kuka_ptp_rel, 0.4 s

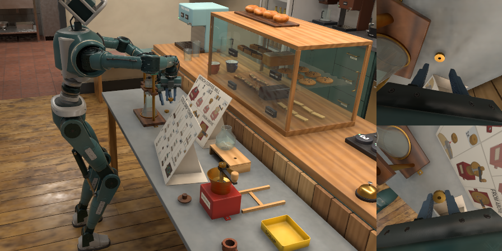R joints 96 45 -106 101 92 -78 -14, 467 -205 193, 0 -1 -100, 94 -34 0, 29. L joints 76 24 -104 75 -87 48 -27, 533 50 67, 10 -36 -93, 97 25 1, 50. Torso joints 432. Base. Camera -238 -2161 982, 35 84 -42, 93 -37 3

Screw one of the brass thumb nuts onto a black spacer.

R: PTP_REL {A1 4.88, A2 -0.22, A3 4.09, A4 2.21, A5 4.89, A6 -6.53, A7 -13.93}
R: GRIP(16.8)
L: PTP_REL {A1 -0.83, A2 -0.47, A3 -0.18, A4 -0.64, A5 -0.45, A6 -0.84, A7 -0.07}
